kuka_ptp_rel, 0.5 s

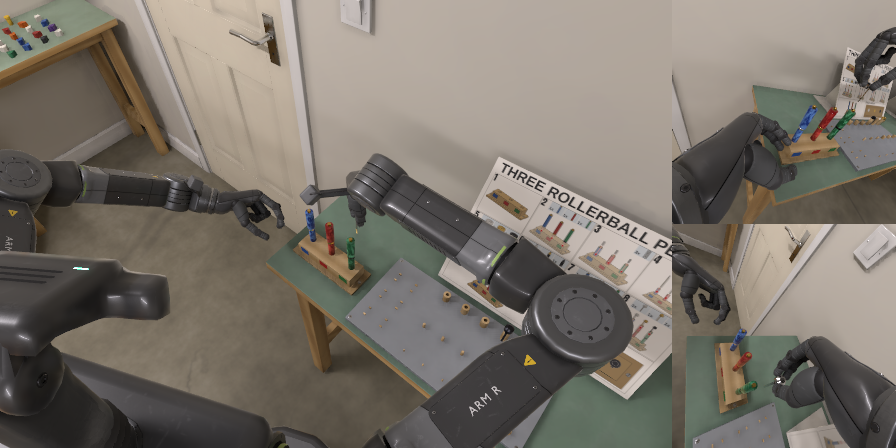R joints 113 43 -101 106 78 -61 46, 530 -119 204, 0 0 -100, 92 39 0, 10, tips 15 33 125, 24 56 126, 6 59 125, -10 43 56, -22 42 51. L joints 108 35 -143 82 36 35 121, 535 91 81, -34 -75 -57, -91 42 -1, 29, tips 15 -25 125, 24 -69 126, 6 -69 126, -10 -40 66, -21 -39 59. Torso joints 243. Base. Camera 17 -259 868, 57 21 -79, 29 -96 -5

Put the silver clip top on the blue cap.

R: PTP_REL {A1 -0.75, A2 -18.86, A3 0.59, A4 -14.65, A5 0.48, A6 -0.75, A7 4.52}
R: GRIP(0.0)
L: PTP_REL {A1 -0.20, A2 -0.05, A3 0.05, A4 -0.11, A5 0.03, A6 0.00, A7 -0.08}
L: GRIP(30.0)
SET_torso({t1 0.9})
